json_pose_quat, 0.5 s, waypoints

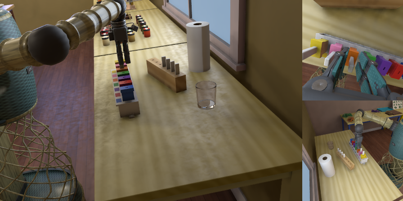R 652 -44 154, 0 0 -100, 16 -99 0, 29. Camera 802 -1383 604, -3 89 -45, 99 -2 -11
{"arm": {"position": [0.652, -0.044, 0.154], "rotation": [0.002, -0.997, -0.079, -0.002], "gripper": 0.029}}

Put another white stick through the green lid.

{"arm": {"position": [0.703, -0.027, 0.205], "rotation": [0.003, -0.993, -0.116, -0.002]}}
